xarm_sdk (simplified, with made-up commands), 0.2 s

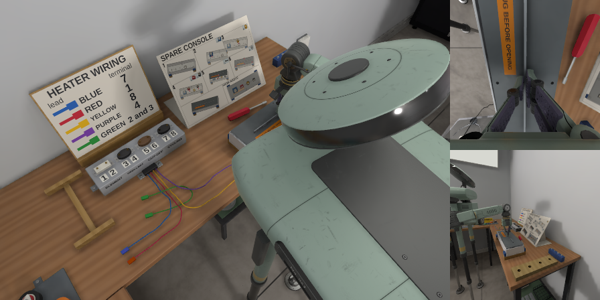R 523 -234 110, 5 -1 -100, 98 18 5, 4. Base. Camera -68 343 960, 52 -28 -81, -50 -86 -2
arm.set_servo_cartesian([523.5, -233.6, 110.2, 177.1, 1.1, 100.5])
arm.set_gripper_position(26)
base.move(0.0, 0.0, 0.0)

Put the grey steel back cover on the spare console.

arm.set_servo_cartesian([522.9, -231.5, 110.3, 177.1, 1.2, 100.5])
arm.set_gripper_position(0)
base.move(-0.1, -0.2, 0.0)
